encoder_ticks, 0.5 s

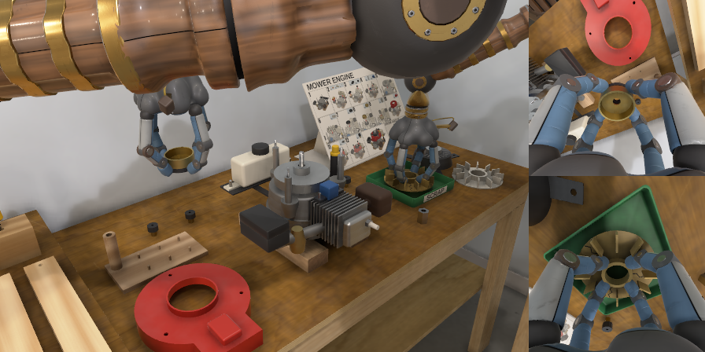R joints 57 86 -123 94 83 -58 -70, 649 -398 780, 0 0 -100, -35 94 0, 43, tips 0 -32 178, 32 0 178, 0 31 178, -31 0 178. L joints 63 84 -91 121 85 -92 -8, 577 293 1029, 0 0 -100, -42 91 0, 45, tips 0 33 177, 33 0 177, 0 -32 177, -32 1 177. Torso joints 367. Base. Camera -173 508 1373, 79 -41 -45, -48 -88 -4
2691,3025,652,3115,2988,1392,1256,43,0,-32,178,32,0,178,0,31,178,-31,0,178,2770,3009,1016,3429,3011,1000,1961,45,0,33,177,33,0,177,0,-32,177,-32,1,177,367,0,0,2048

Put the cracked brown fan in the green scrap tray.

2685,3012,640,3101,2978,1404,1257,28,0,-11,167,1,-1,160,2,1,160,-2,-1,161,2771,3009,1017,3429,3012,1000,1961,30,0,9,165,-1,1,157,0,2,158,0,2,159,367,0,0,2048
